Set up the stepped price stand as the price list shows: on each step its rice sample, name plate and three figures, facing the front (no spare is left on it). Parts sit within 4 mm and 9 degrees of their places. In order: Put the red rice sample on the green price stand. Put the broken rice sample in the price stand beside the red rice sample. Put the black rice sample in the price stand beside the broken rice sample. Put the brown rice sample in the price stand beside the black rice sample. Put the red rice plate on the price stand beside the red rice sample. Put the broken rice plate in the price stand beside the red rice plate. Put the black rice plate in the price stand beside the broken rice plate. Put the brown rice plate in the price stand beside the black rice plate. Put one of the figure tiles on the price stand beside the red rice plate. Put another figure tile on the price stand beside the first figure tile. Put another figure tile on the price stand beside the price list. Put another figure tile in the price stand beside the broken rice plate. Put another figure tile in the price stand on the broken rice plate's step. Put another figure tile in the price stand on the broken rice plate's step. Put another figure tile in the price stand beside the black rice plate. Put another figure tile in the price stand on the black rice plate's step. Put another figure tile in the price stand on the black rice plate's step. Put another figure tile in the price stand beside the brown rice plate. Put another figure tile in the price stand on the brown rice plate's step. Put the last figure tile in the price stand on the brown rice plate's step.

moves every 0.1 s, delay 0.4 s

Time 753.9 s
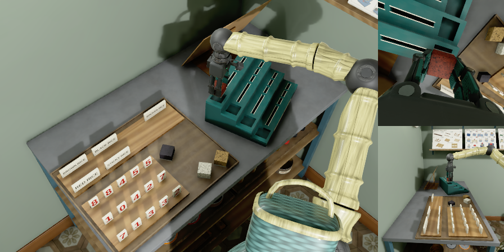C553 R526788516500600500452500412049e630711446

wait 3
R502504497500501500500e481510513
R502508496e482511513
R502510497500501500500e480510513
R501510499e479509513
R501508499e479509513
R501506498e479508512
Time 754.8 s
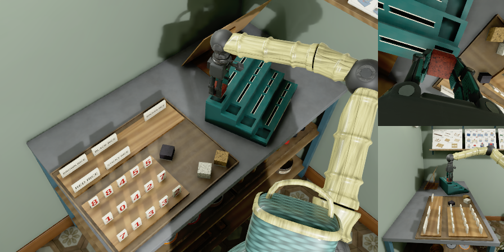C553 R526790516500600500452500413049e631712447

R501505498e479508512
R501505499e479508512
R501505499e479508512
R501505498e479508512
R500504498e479508512
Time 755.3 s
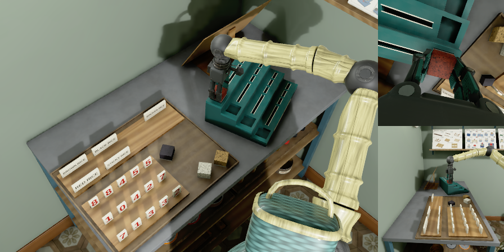C553 R526795516500600500451500413049e631713448

R500503499e479508512
R501502499e479508512
hold
hold
R500500499500500500513
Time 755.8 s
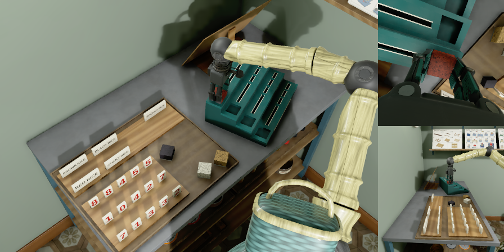C553 R526797516500600500451500413049e631714448

hold
hold
R501500498
hold
hold
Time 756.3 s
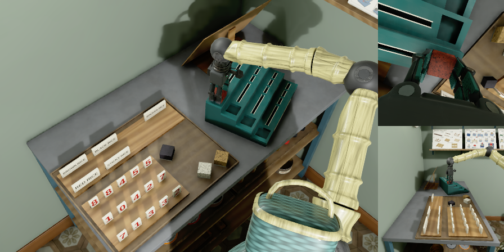C553 R526798516500600499451499413063e631714448

hold
R501493499
R501487499
R500482497
R499482494
R498488485501499499500
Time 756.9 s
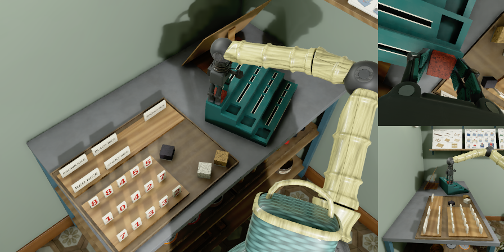C553 R526798516500600499451499413062e631714448

R496495476500498499500e485502506
R494498466500495500500e488503506
R492500460500493500500e488500505
R493500462500494500500e486499505
R494500468500495500504e485500506
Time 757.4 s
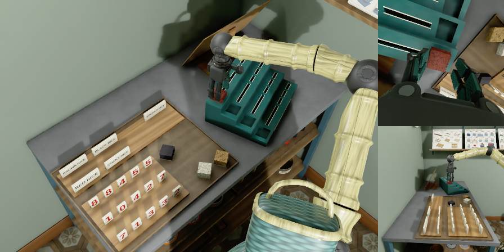C553 R525790511501600500452500412062e632711445

R495505473499496500500e484503508
R496510475499496500500
R494515470500495500500
R493518463500494500500
R493520461500494500500e481506512
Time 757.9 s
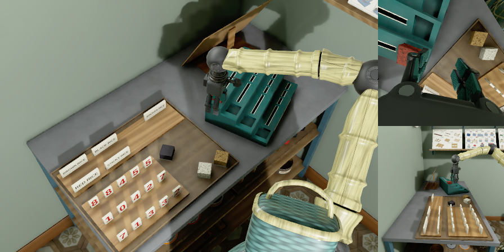C553 R522790493500600501461501408066e635708443

R493519463499494500500
R493519466499494501500
R493517467500494500500
R494515469500495500500
R495515471499495500500
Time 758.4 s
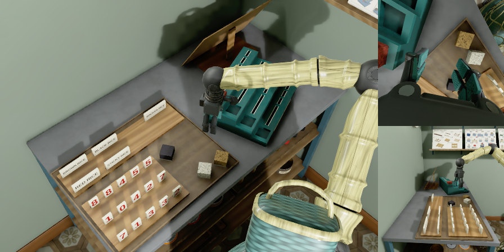C553 R518798478501600501470501405066e634708442

R496514474499496500500e480508513
R496512476500496501500
R496511479500496501500
R496510481500497500500
R497509483500498500500
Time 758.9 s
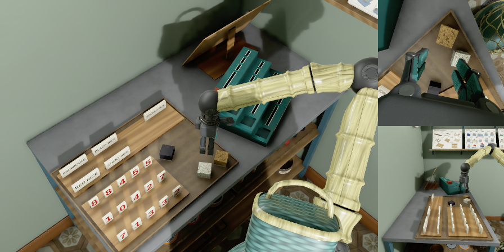C553 R514809460501600501481501402066e629707444

R498508485
R499507488499499500500
R498506491
R499506495500500500500
R500505497
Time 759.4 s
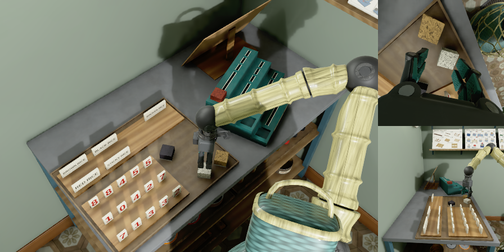C553 R512814450500600501486501401066e625706444

hold
hold
hold
hold
hold
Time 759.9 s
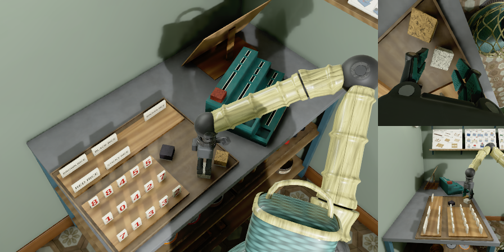C553 R511817447500600501487501401066e623706445

hold
R500505498
R499510498e484512513
R499516498e483515515
R500520498
R501518498500501500500
R500511499
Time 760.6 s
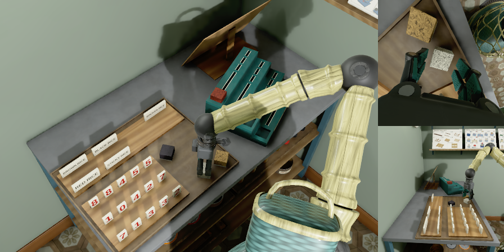C553 R511819447500600501487501401066e623707446

R500505499
hold
hold
R500500499500500500460
R500501499500500500460
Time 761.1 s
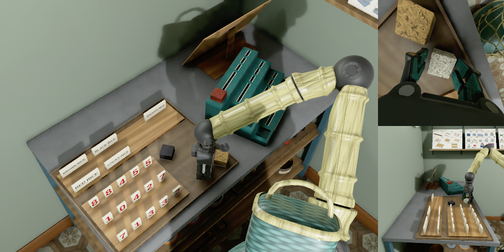C553 R511826447500600500486500401066e620709448

R501501499500500500460
R501500498500500500460
R501500498500500500490
R500500499500500500490
R500500499500500500490
hold
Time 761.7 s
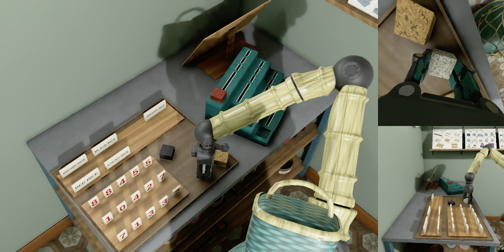C553 R511827447500600500486500401049e620709448

hold
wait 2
R500494499
R501487500
R502477503e500503503
R505470508e505503501
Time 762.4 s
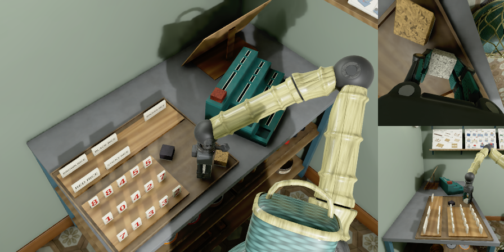C553 R511827446500600500486500401049e620709448

R510469519500502500500e510504500
R515471529500505500500e512507500
R518474536500507500500e512509502
R520476540501508500500e509509503
R521478541501508499500e505507503
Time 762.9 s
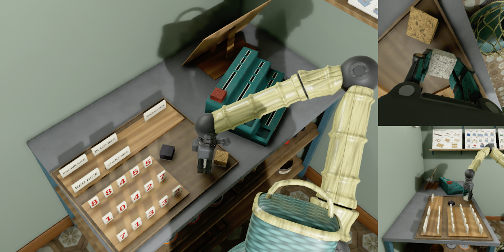C553 R513816449500600500486500401049e628707444

R521478541501508499500e502507504
R521478542501508499500
R521479541501508500500
R519480537501507500500
R517484532501507499500e488504509
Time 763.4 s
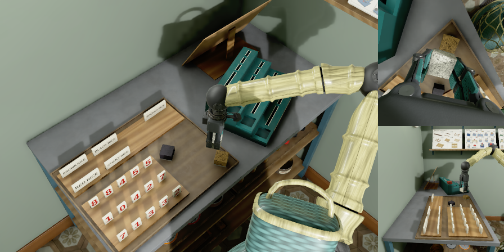C553 R523802470500600500473500404049e641710441

R515491528500506499500
R513498527500505500500
R512503523501505500500
R511506519501504499500
R510509518501504499500
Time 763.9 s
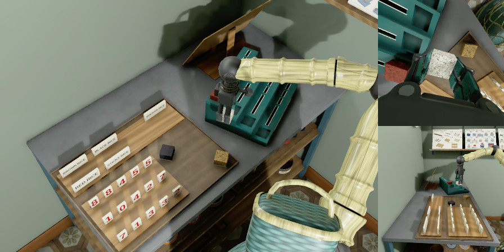C553 R533792490500600500460500408049e647712439

R510512518501504500500e482511517
R509512515
R508510512
R504508506
R501506501
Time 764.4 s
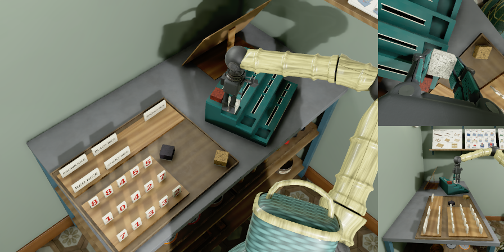C553 R539795503500600500453500412049e647715441

hold
hold
hold
hold
hold
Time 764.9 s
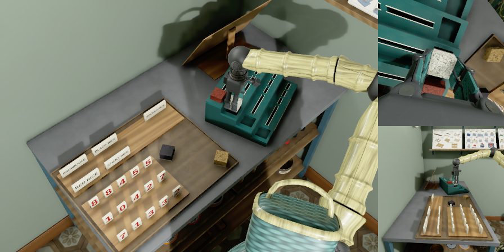C553 R541800507500600500452500412049e648718442

hold
R501502498499501500500
R501504498
R501506498
R501505498
R501504498
R501504499
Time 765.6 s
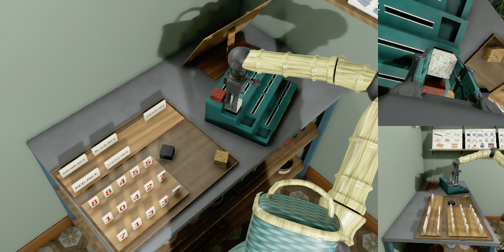C553 R541801507500600500451500413049e647718443

R501504499
R500504499
R500505498
R501505498
R501504498
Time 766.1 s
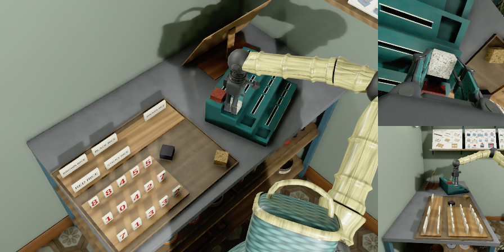C553 R542804507500600499451499413049e647718443

R500503499
R500502499
hold
hold
R501501498500500500513
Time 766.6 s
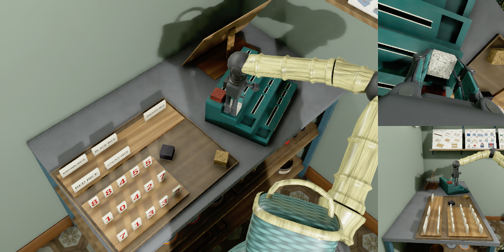C553 R542806507500600500451500413049e647719444

hold
hold
R501499499
hold
hold
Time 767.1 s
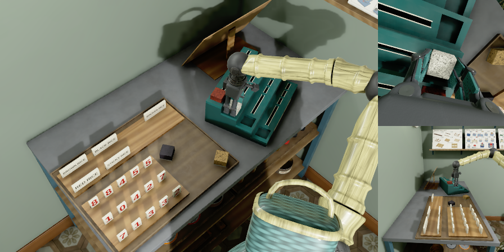C553 R541807507500600500451500413062e647719444

R501493499
R501486499e482501509
R500475498e482497507
R500469498e481493506
R496469495e477491506
R490476492e473491508
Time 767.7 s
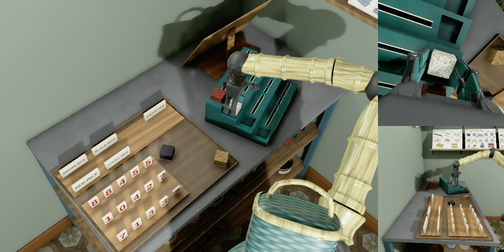C553 R542804507500600500451500413062e647718443

R479486487500498500500e466491511
R471494481500496500500e460491514
R466498477500496499500e456492515
R465499476500495500500e455493515
R470502480500496500500e459497515
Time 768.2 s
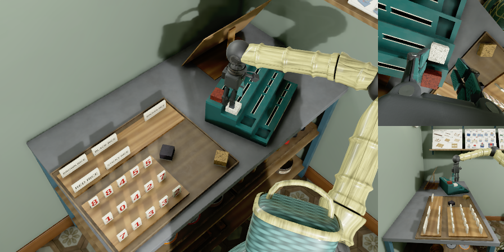C553 R537790504500600500452500412062e645713441

R476503484500497501504
R477509485500497501500
R474514483500496500500
R468517479500495500500e455505517
R466518477500495501500e455507518
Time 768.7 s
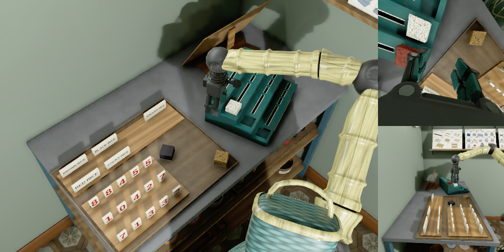C553 R520790494501600500459500409062e632708443

R468519478500496501500e454508517
R469518480500496501500e454508516
R470517480500496500500e455510515
R472516481500496500500
R475515483500496501500
